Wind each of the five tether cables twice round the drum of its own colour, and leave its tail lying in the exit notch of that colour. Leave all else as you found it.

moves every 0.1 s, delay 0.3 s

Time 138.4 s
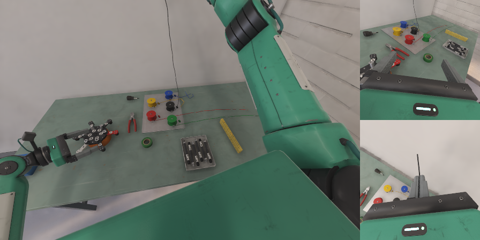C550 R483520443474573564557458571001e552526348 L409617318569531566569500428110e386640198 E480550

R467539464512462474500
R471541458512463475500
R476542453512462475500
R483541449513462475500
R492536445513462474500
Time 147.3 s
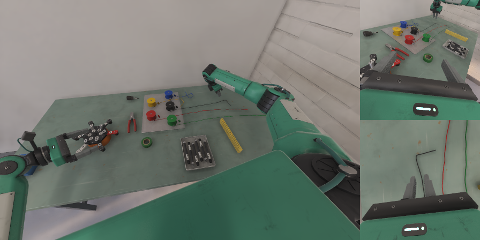C550 R579643426547587512525500403020e603586341 L409617319569531566569499428110e386640199 E480550

R510531503498497508500
R504525501
R501518500
R500508499
R500504498500499500481
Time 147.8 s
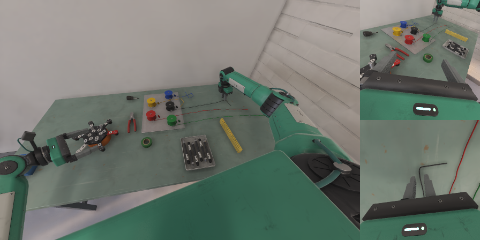C550 R591658431520598507535500406020e605590338 L409616319569531566569500428110e385640199 E480550

hold
R501504498500500500500
hold
hold
hold
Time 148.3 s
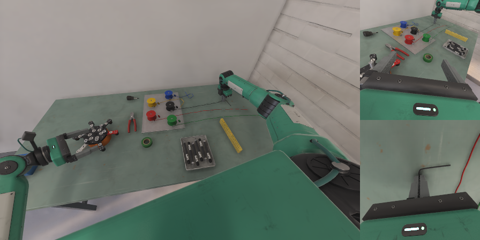C550 R592662432519598508536500407002e604591339 L409617319569531566569500428110e385640199 E480550

R498484499
R493463499501499499500
R484445499503497497500
R476440498504494495500
R469438499506492495500
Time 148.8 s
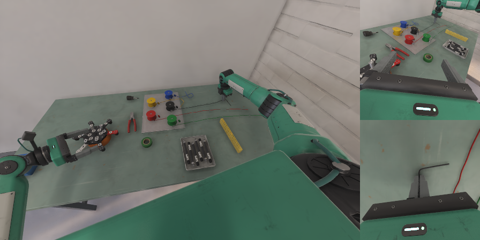C550 R591658431520598508536500407002e605590338 L409617319569531566569499428110e385640198 E480550

R467440500508492495500
R468440501511490496500
R470438501513489497500
R472436499514488499500
R473436498515487502500
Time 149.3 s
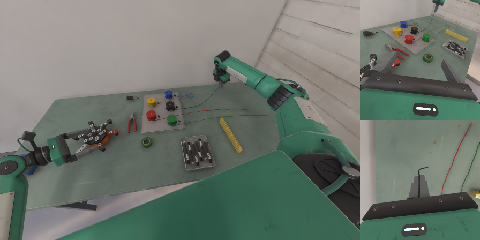C550 R577627432526594522548507412002e609580339 L409616319569531566569500428110e385640199 E480550

R473436497515486505500
R472436497514486507500
R466440502512485507500
R463447507510484506500e490485508
R474467506506489503500
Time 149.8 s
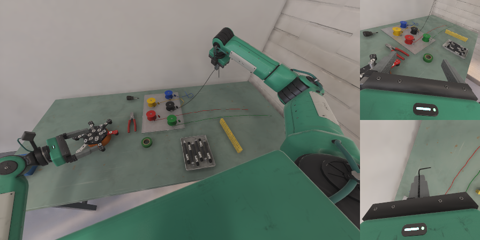C550 R561593432515584552566531431002e614571338 L409616319569531566569500428110e385640199 E480550

hold
hold
R502499499
hold
R500499499
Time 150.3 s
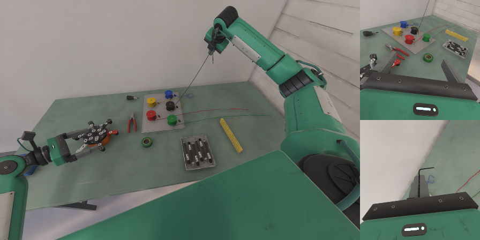C550 R549575434499578562575542448002e613566339 L409616319569531566569500428110e385639199 E480550

hold
R501500499
hold
hold
hold
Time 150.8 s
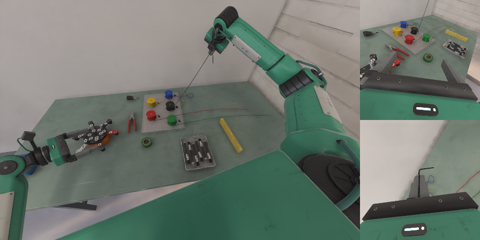C550 R549575434499578562574542448002e612566340 L409616319569531566569500428110e385640199 E480550

hold
R477492514503482491500
R453486529506465482500
R439486534508462478500
R438489533509464477500
R437493528509463475500
R436496522510462474500
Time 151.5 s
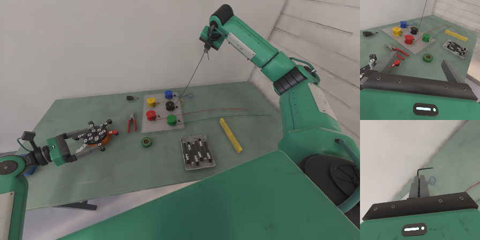C550 R540573441493576564590533470002e605564344 L409616319569531566569500428110e385640199 E480550

R434499514510462474500
R432502506511462473500
R431504495511462473500
R433507484511462474500
R438512475511462474500
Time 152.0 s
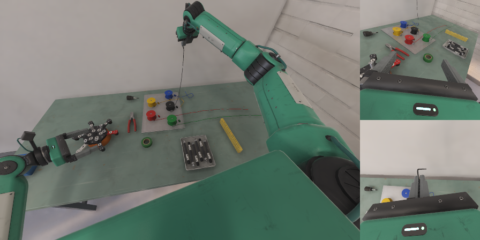C550 R507570455482572567592488538002e578557353 L409616318569531566569500428110e385639199 E480550

R445520468511463474500
R453529462511463474500
R461536459512463474500
R470542457512464474500
R476545455511465475500
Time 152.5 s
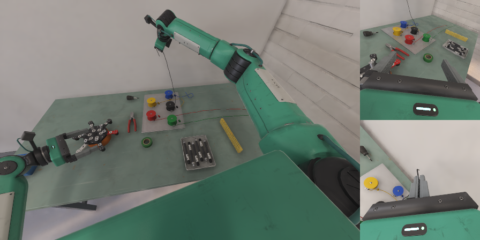C550 R472576447471571565530443576002e560556354 L409616318569531566569500428110e386639199 E480550

R482545453511466476500
R487544451511466476500
R492541446511465476500
R498535442512464476500
R505527438512464477500
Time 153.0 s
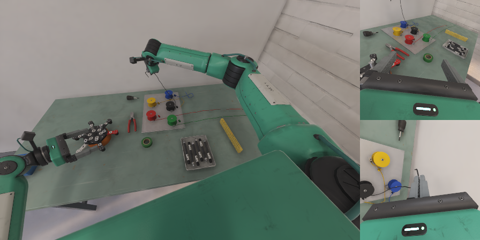C550 R456599424465573559451432555002e561561354 L409616318569531566569499428110e386639199 E480550

R512521436511464477500e514487500
R523517438511465476500
R532514442511466476500
R543512450511467477500
R553510458510468477500
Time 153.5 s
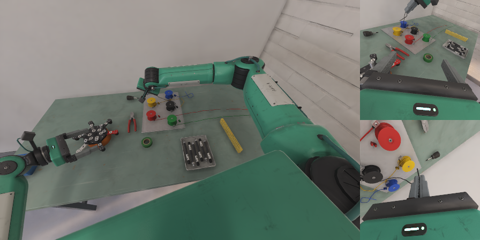C550 R455617392461577551409459492002e568560354 L409616318569531566569499428110e386640199 E480550

R561508469510469476500
R566506480509469476500e542474487
R569504493507472477500e544474483
R569501505506476478500
R568500517506482481500
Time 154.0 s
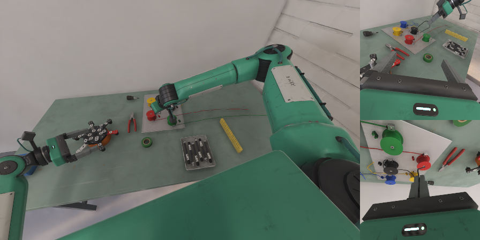C550 R478624367467583545425506434001e585550351 L409616319569531566569499428110e386640199 E480550

R565499527506488485500
R559498537507496490500
R553497545507503494500e531499481
R542496553507508499500
R532493560506512503500
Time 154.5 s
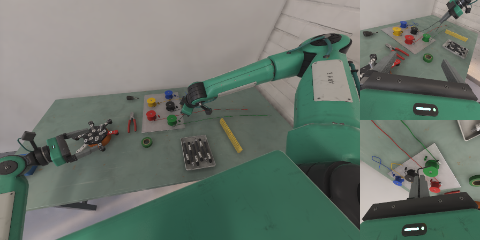C550 R513626371480588544465536413002e610541340 L409616319569531566569500428110e385640199 E480550

R522494563502516505500
R516499562498518507500
R518519549496517507500e483509513
R523540532494515505500
R524554517494512503500
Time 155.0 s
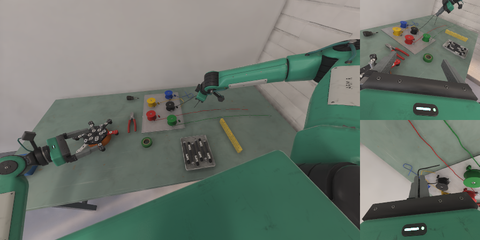C550 R534624400489584554452543423001e619543334 L409616319569531566569500428110e385640199 E480550

R520557508494509502500
R514552504496505501500
R508542503498503501500
R503524501
hold
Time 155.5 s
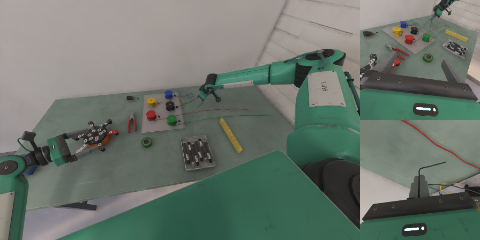C550 R545645416495588547432531434001e612552340 L409616319569531566569500428110e385640199 E480550

hold
hold
hold
R500499500500500500515
hold
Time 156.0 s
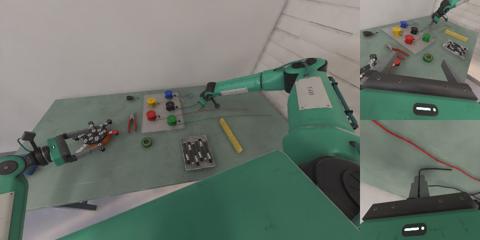C550 R548657418495589545430529435001e610558341 L409616319569531566569500428110e385640199 E480550

R500499499
hold
R497489498500506502500
R492470497499517506500e499487500
R486460495499531512500
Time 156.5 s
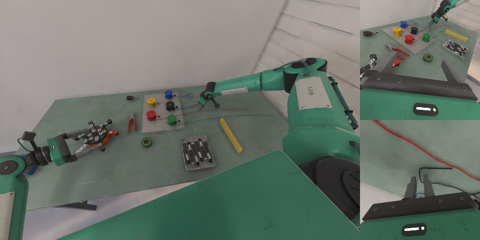C550 R548657418495589545430529435016e610558341 L409616319569531566569500428110e385640199 E480550

R480465494500543516500
R477475494500550519503
R473480495500552520500e480499510
R470482495501552520500
R467482495503552520500
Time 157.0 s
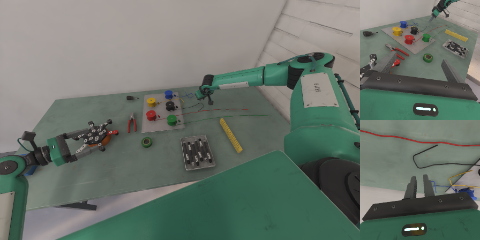C550 R542644416500589545406515470016e609554342 L409616319569531566569500428110e385640199 E480550

R467485495504552520500
R466488496505552519500
R465490497505553519503e464507512
R465492497506553519500e462507511
R466494497507552519500e463507509
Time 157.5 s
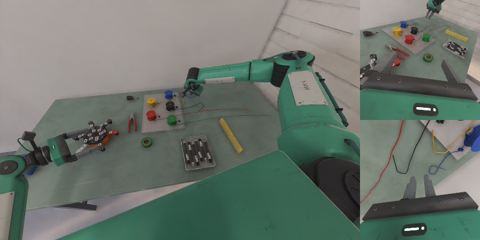C550 R526635414510590543424479561019e597555347 L409616319569531566569500428110e385640199 E480550

R467496497508552518500
R469497497509553518500
R471499497510553517500
R473501496511552517500
R475502496511552517503
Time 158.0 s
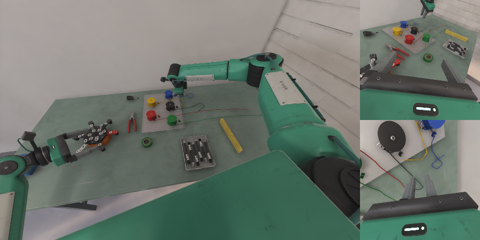C550 R507631413519590539517458589022e578558353 L409616319569531566569500428110e386640199 E480550

R479504496512552516500
R482505496513552515500
R485507495513553514500
R489508495513553514500
R493510495514552514500
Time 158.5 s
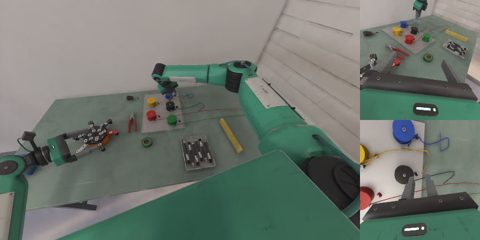C550 R493632411527590533591464523025e561566354 L409616318569531566569500428110e386640199 E480550

R496511496515552513500
R499509496512541509503
R500504497506520504500
hold
hold
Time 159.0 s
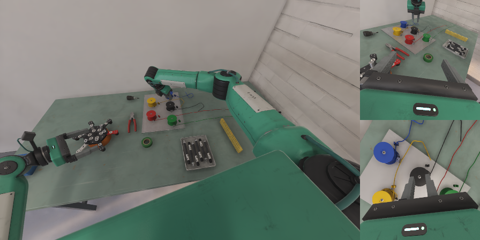C550 R487637409533591526571494430025e551574352 L409616318569531566569500428110e386640199 E480550

hold
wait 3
R502499500
R503499500
hold
hold
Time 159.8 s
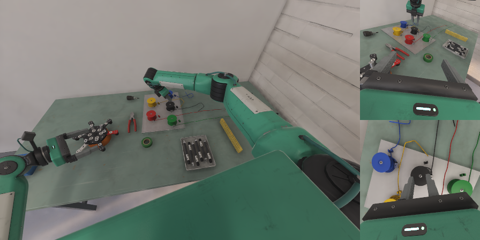C550 R487639409535591525558500419028e549576352 L409617318569531566569499428110e386640199 E480550

hold
R521505498499504504489
R541513496497509507500e542506502
R547523496493516512500
R538529495491519516500
R526534496493515512500
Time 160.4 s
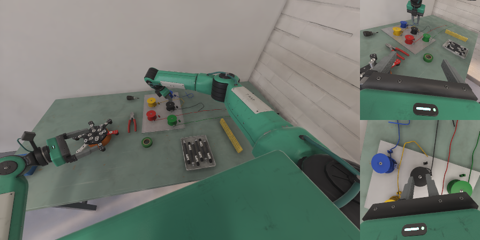C550 R490639409533591523556501417022e554576352 L409617318569531566569499428110e386640199 E480550

R515535497497508506500
R506529498499503503500
R503521499500501501500
R502510499
R501503499500500500482
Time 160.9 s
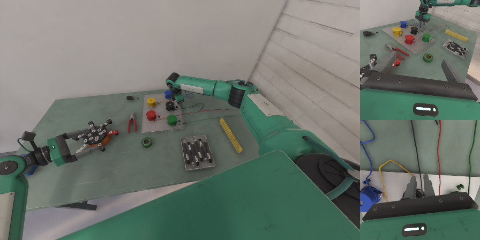C550 R507656407518598507534500406017e571585350 L409616318569531566569500428110e385640198 E480550

hold
hold
hold
hold
hold
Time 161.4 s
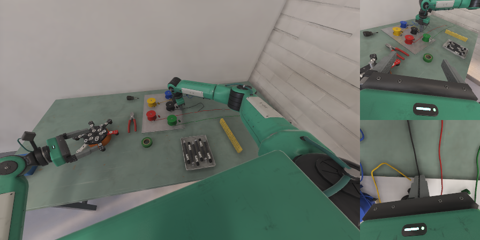C550 R507661407517598506533500406001e571588350 L409617319569531566569500428110e386640199 E480550

R501493500
R501486501500498500500
R498484506500490500500
R495488511501482499500
R493494516502478498500
R493499517502478497500
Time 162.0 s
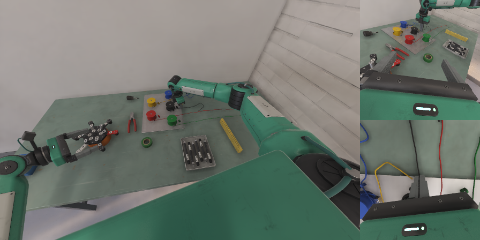C550 R507658407517598506536500407001e572587349 L409617319569531566569499428110e386640198 E480550

R497505511504486495500
R501509504506495493500
R501509500506499493500
R501507499506500494500
R500504501504501496500
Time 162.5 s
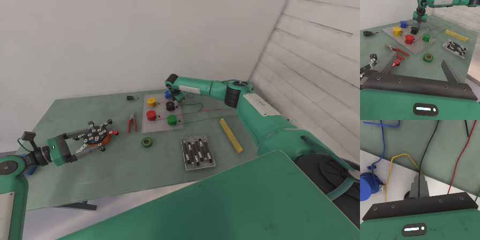C550 R505657415520596517563500422001e567584350 L409617318569531566569499428110e386640198 E480550

R498502502501500499527
R499500502500500500500
R500499500
hold
R501497498500500501500
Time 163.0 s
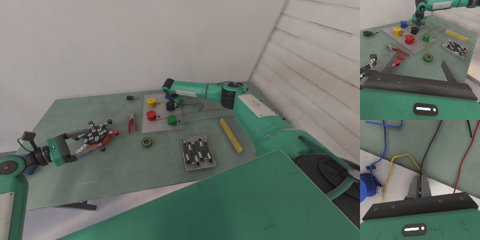C550 R504661416528593522563500423018e563585350 L409617318569531566569500428110e386640199 E480550

R501490496497500505500
R501484494494500508500
R501488495495500506500
hold
hold
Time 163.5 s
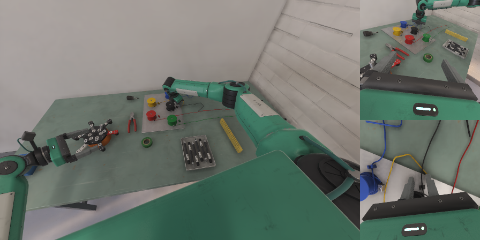C550 R504658415523595520563501422028e564585350 L409617318569531566569499428110e386640198 E480550

hold
hold
hold
R501503499
R501507499
R501506499
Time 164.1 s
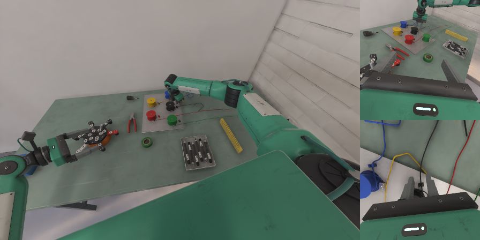C550 R504656414520597517563500423028e567584351 L409617318569531566569500428110e386640199 E480550

R501502499500500500472
R501499499
hold
hold
hold
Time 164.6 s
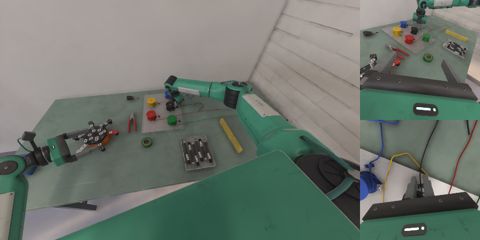C550 R504659414520597517563500422000e566585350 L409617318569531566569500428110e386640198 E480550

R501497500
R501497501
R501501501502500498500
R501505500504500496500
R500505500504500495500
R499503502504500495500
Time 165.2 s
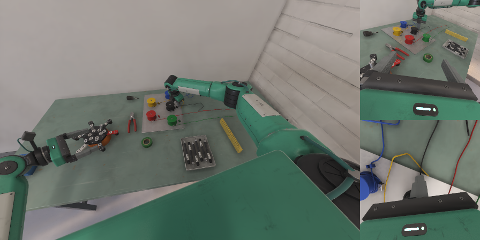C550 R504658414520596517563500422000e566585350 L409617318569531566569500428110e386640199 E480550

R500501501503500497500
R501501500501500499529
hold
hold
R502500498500500500500
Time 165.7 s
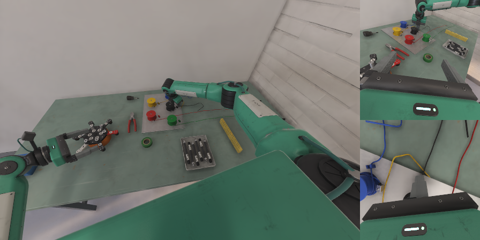C550 R504660415528593523563500423007e562585351 L409617319569531566569500428110e386640199 E480550

R503499497500500501500
R503493495496500504500
R502486494493500508500
R501487496495500506500
hold
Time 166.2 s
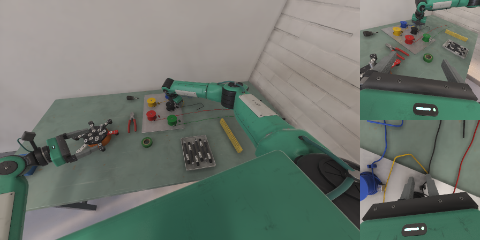C550 R504660415526594522563501423029e563585350 L409617318569531566569500428110e386640198 E480550

hold
hold
hold
R502503499
R502507499
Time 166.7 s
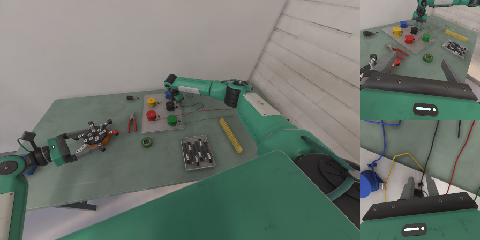C550 R504656414520596517563500423029e567584351 L409617318569531566569499428110e386640199 E480550

R501506499
R500502500500500501471
hold
hold
hold
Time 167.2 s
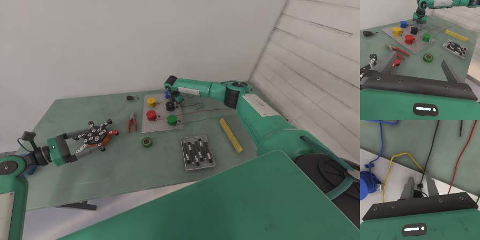C550 R504659414520596517563500423027e566585350 L409617318569531566569500428110e386640198 E480550

hold
R501497499
R501497500500500499500
R501500501502500498500
R501505500504500496500
R501506501504500495500
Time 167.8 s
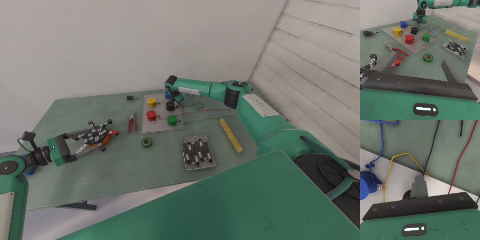C550 R504658414520597517563500423000e566585350 L409617318569531566569500428110e386640198 E480550

R499504502504500495500
R499501501503500497500
R500500500501500499529
hold
hold
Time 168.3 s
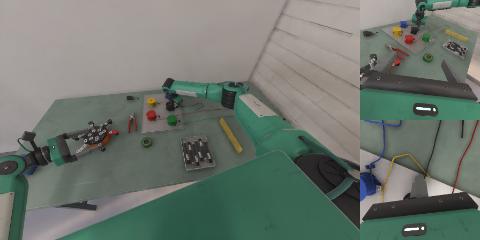C550 R504660415527594522563500423000e563586351 L409617319569531566569500428110e386640199 E480550

hold
R503499497
R503493495496500504500
R503486494493500508500
R503487497495500507500
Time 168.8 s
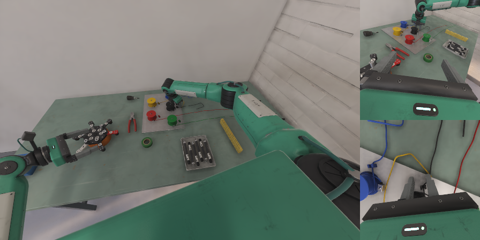C550 R503660415527593523563500423028e562585350 L409617318569531566569499428110e386640198 E480550

hold
hold
hold
hold
hold
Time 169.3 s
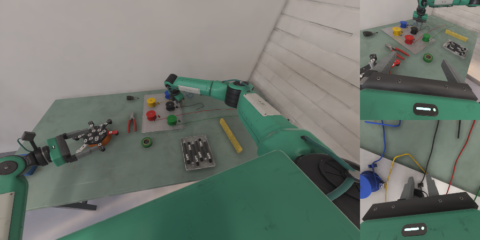C550 R504656414519597517563501423029e567584351 L409616318569531566569500428110e385640199 E480550

R502499499500500500471
R502500499
R502505499499500501500
R501510499498500503500
R499510500
R499506501
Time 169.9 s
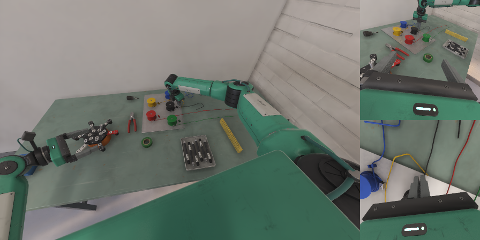C550 R504656414520597516563500423000e567584351 L409617318569531566569500428110e386640199 E480550

R499502500500500500500
R500498500
R501488500
R502476499500500500516
R502463498502500498500
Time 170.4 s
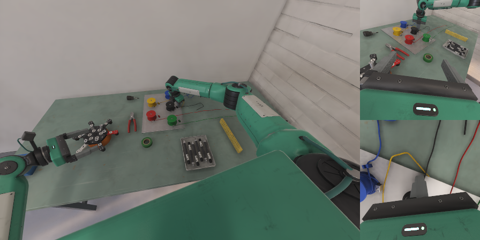C550 R504660414517597514563500423000e566586350 L409617319569531566569500428110e386640199 E480550

R501458497504500496521
R497462495505500494500
R494472493505500493500
R495485495
hold
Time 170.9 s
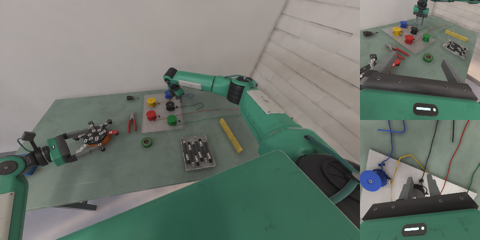C550 R504644414521596518563501423033e569580352 L409616318569531566569500428110e386640199 E480550

R501500499
hold
hold
R501499499
hold
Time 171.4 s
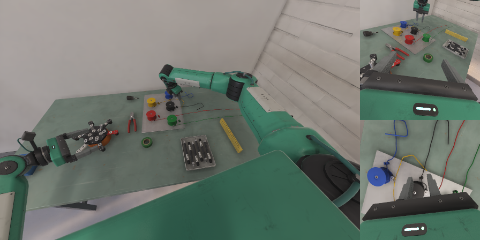C550 R502639412526594521563500423033e567576352 L409617318569531566569500428110e386640199 E480550

R500499499
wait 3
R527497498501504499500
R552495497502507498497e540494497
R565495498502509498500
R564496497501509498500
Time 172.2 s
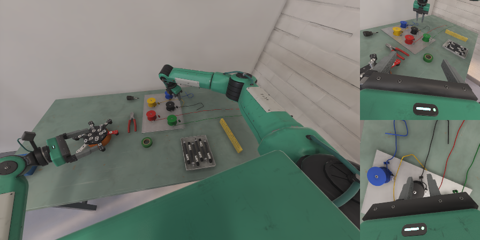C550 R502639412526594521563500423033e567576352 L409617318569531566569500428110e386640198 E480550

R562497497500509498500
R561497498500509498500
R562498498501509498500
R563499497501510498497
R562500496501510498500
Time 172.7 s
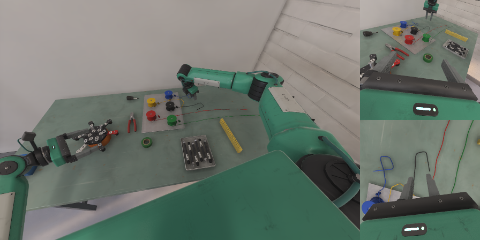C550 R532638411532593520551500414030e591574348 L409617318569531566569500428110e385640198 E480550

R561500497501510497500
R561501497501511497500e529494484
R562502497501512497496
R561503497501513497500
R560505497500515496496
